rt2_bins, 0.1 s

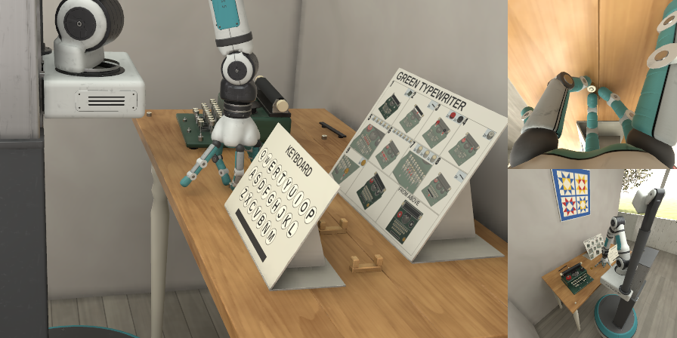R 355 -128 15, 0 0 -100, 56 -83 0, 20, tips 0 -17 147, 113 -37 129, 11 15 147, -11 15 147, -111 -36 131. Base. Camera -42 -1616 580, 27 91 -33, 96 -26 7

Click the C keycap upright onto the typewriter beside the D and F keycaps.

0 128 128 128 128 128 128 235 128 131 126 126 129 130 126 126 127 130 125 127 130 128 129 128 128 128
